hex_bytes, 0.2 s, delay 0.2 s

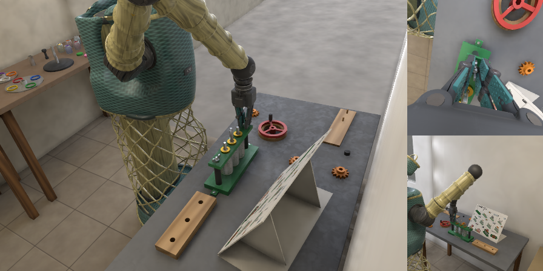R 91 711 1041, 0 100 0, 89 0 -45, 12. Base. Camera 862, -6 59 81, 100 10 0

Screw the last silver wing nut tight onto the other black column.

80080080080080080E917800800800
